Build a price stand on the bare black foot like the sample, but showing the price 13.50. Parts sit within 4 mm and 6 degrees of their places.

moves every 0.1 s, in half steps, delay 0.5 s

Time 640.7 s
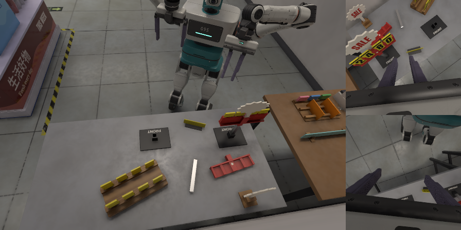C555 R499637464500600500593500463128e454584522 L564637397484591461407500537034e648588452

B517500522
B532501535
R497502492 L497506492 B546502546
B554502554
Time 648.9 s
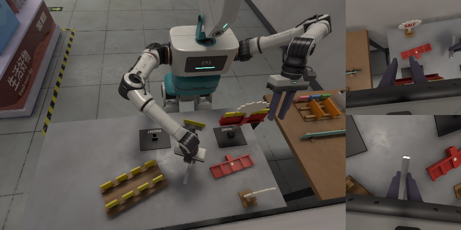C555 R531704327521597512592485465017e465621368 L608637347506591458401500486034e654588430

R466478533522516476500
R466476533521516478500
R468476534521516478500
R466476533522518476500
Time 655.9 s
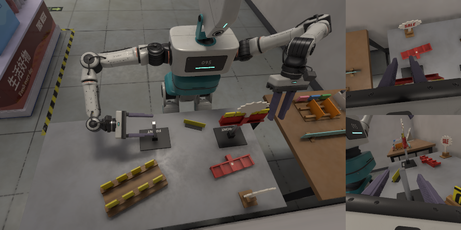C555 R485684363597519513505539408082e408641422 L608637347506591458401500486034e654588430

R532502472531512514500e508488469 Le500500502
R532506468531514516500
R531506464529514516500
R531512464529514514500
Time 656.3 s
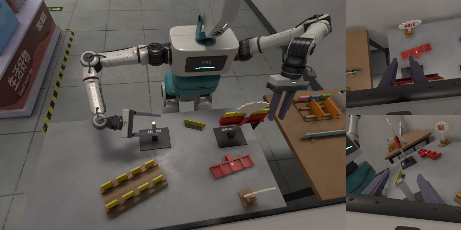C555 R493681361596526511493561421082e408641422 L608637347506591458401500486034e654588430

R531510464529514514500
R532510466529514516500
R532510466529516516500
R532512470529516514500
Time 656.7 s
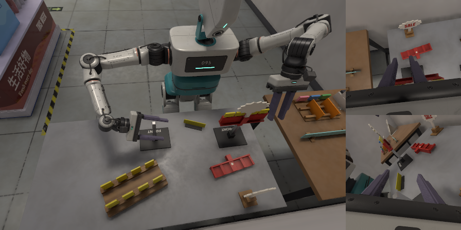C555 R500682354593534509478576439082e410639415 L608637347506591458401500486034e654588430

R532512472529516514500
R534510471529516514500
R534510471529518514500
R534510473529518514500
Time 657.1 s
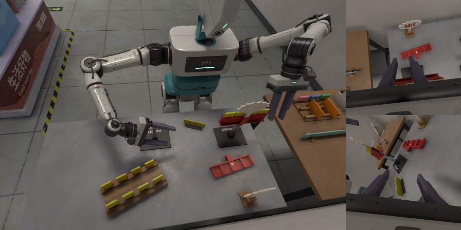C555 R507684346590543509464584460082e414636406 L608637347506591458401500486034e654588430

R534510475527518514500
R536510475527518514500e537474463
R538512475527518512500e543472461
R538512477527518512500e543478463
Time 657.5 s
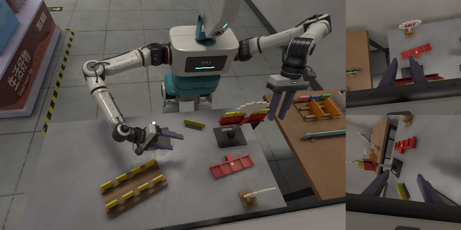C555 R514686340586551509451586485082e420633397 L608637347506591458401500486034e654588430

R538514477527520514500
R540516477527520514500
R542514477527520512500
R542516477527520512500
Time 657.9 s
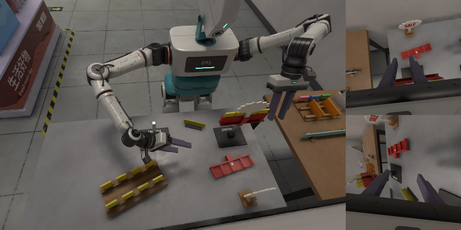C555 R522689334581558510442580510082e428629388 L608637347506591458401500486034e654588430

R543516479525520514500
R543516479525522514500e552502472
R540514477525522512500
R538514477525522512500
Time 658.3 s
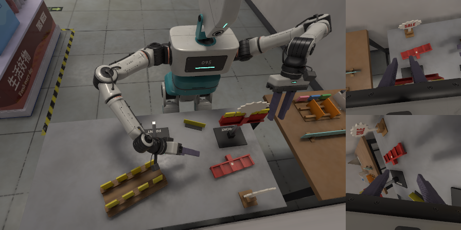C555 R531692329576564511437569535082e438624379 L608637347506591458401500486034e654588430

R539512479525522512500e555506478
R537512481525522512500e551514480
R535512481525522512500
R535512483525524512500
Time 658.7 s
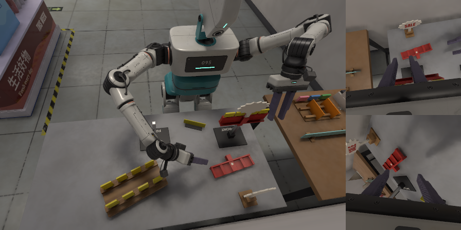C555 R541695324571569513438553558082e451623372 L608637347506591458401500486034e654588430

R535514485525524512500
R537518489523524512500e553524486
R539522491523522512500
R542532499519520511500
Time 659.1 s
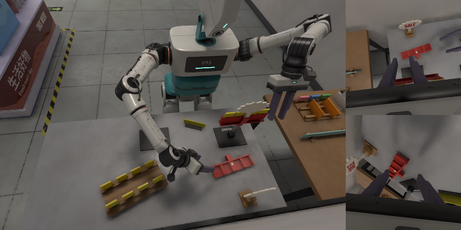C555 R549698320567572516445534577082e463625367 L608637347506591458401500486034e654588430

R544540505515516507500
R539538507508508503500
R527532508
R514518505
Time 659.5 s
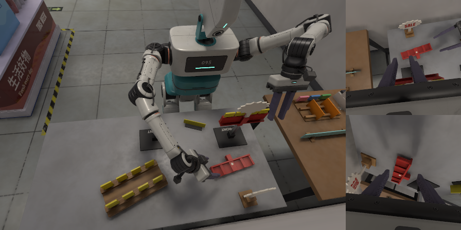C555 R557701316563575518458513590082e476629365 L608637347506591458401500486034e654588430

hold
hold
hold
R508512503
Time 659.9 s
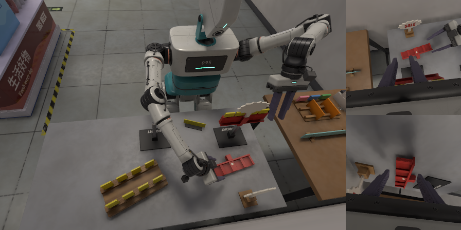C555 R566709317561577521468500595082e487635364 L608637347506591458401500486034e654588430

R519524507
R525530508
R527530508
R525530506
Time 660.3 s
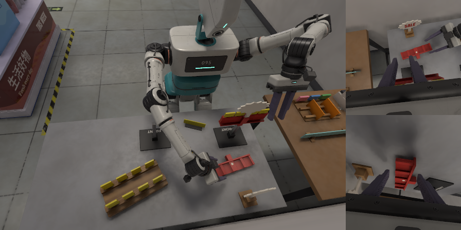C555 R568711318561577520468500595082e488636364 L608637347506591458401500486034e654588430

R521526507
R510514503
hold
hold
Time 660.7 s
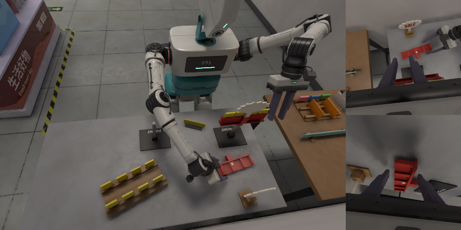C555 R572716319561577520468500595082e491639364 L608637347506591458401500486034e654588430

R500498500500502500460
R500500500500500500460
R500500500500500500460
hold
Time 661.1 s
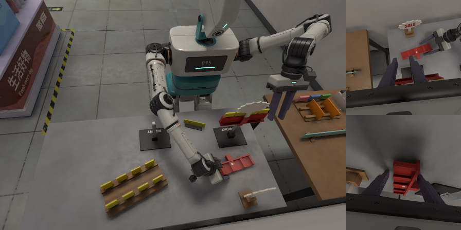C555 R576721320561577520468500595082e494643364 L608637347506591458401500486034e654588430

R500500500500500500460
R500500500500500500460
R500500500500500500490
R500500500500500500490
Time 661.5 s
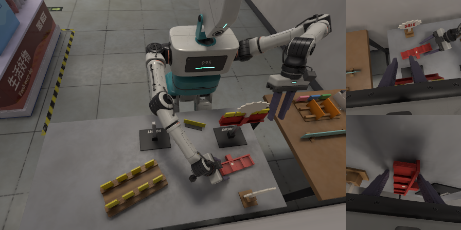C555 R576721320561577520468500595082e494643364 L608637347506591458401500486034e654588430

R500500500500500500490
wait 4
R500478500
R498454500498500498500
R486436497496498494500
R468432494491494491500
R445442494485492483500
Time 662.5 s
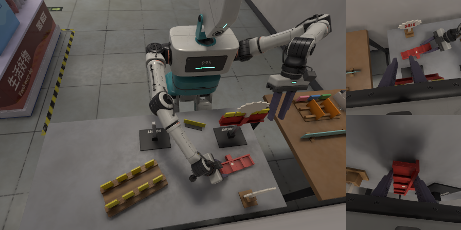C555 R576721320561577520469500595058e494643364 L608637347506591458401500486034e654588430

R429458495478490478500
R422464500474490476500
R420466504474492476500
R418464508472494476500
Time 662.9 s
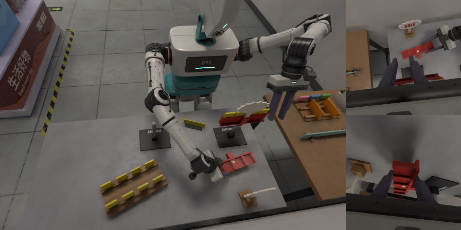C555 R574710320562576519468504595058e490636364 L608637347506591458401500486034e654588430

R415464512470496478500
R411462516470498480500e388506562
R409462519470500480500e395510572
R411462522470502480500
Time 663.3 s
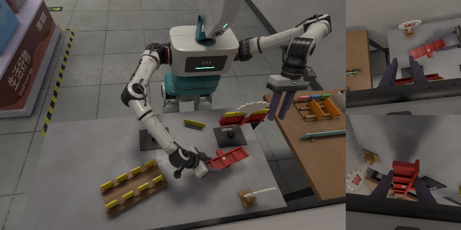C555 R558701319573568510464526590058e467630366 L608637347506591458401500486034e654588430

R414462526470502480500
R416462528469504482500
R420460532469506484500
R422458536469508486500
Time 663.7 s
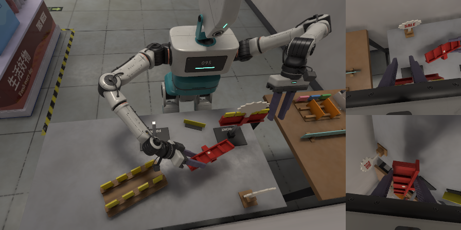C555 R539693322583556497468551580058e440631377 L608637347505591458401500486034e654588430

R425458538467510488500
R425458542467512490500
R425456546467514492500
R425454550469516492500
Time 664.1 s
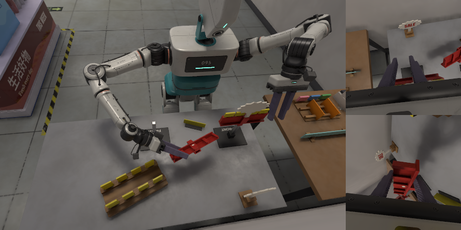C555 R520684328589542482479573565058e420636397 L608637347506591458401500486034e654588430

R426452552470516494500e494516633
R428450553468518496500
R430448555468518496500
R432452553470518496500
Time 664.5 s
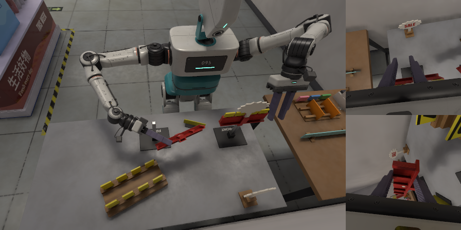C555 R502675336589528465490588546058e408640421 L608637347505591458401500486034e654588430

R435458549472518498500
R447482540476518500500
R460506529480514499500
R477526514488508499500
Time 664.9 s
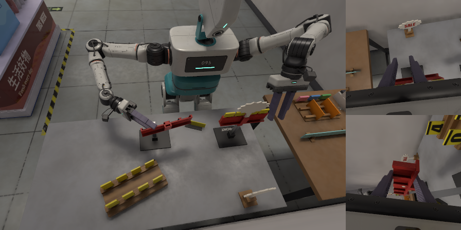C555 R486664348584515448498597523058e406643451 L608637347506591458401500486034e654588430

R492532503
R500522500
hold
hold
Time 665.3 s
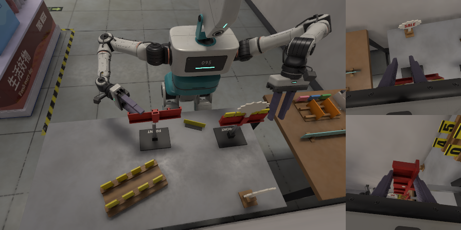C555 R473658358576502434500600503058e414650475 L608637347506591458401500486034e654588430

hold
R502504498502500498500
R504510498502500496500
R504514498
